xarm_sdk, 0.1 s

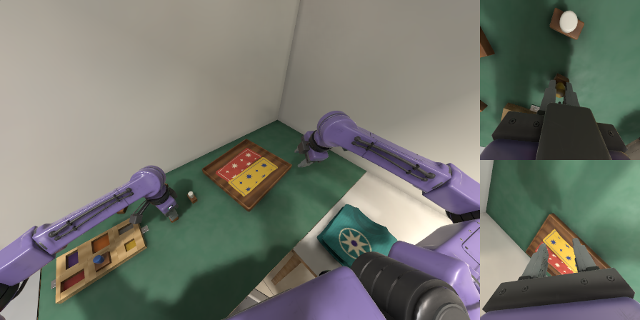R 465 -385 185, 41 -5 -91, -89 20 -41, 49. L 474 134 37, -1 -1 -100, -83 -56 1, 19. Base. Camera 127 -26 619, 66 -22 -72, -32 -95 0
right.set_servo_cartesian([465.5, -385.0, 184.6, -156.0, 2.3, -101.8])
right.set_gripper_position(440)
left.set_servo_cartesian([473.8, 134.4, 37.2, 179.5, -0.1, -55.7])
left.set_gripper_position(170)
base.move(0.0, 0.0, 0.0)

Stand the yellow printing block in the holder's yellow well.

right.set_servo_cartesian([465.3, -385.1, 184.9, -156.0, 2.3, -101.7])
left.set_servo_cartesian([471.2, 140.5, 70.6, 179.6, -0.1, -55.5])
left.set_gripper_position(0)
base.move(0.1, 0.0, 0.0)
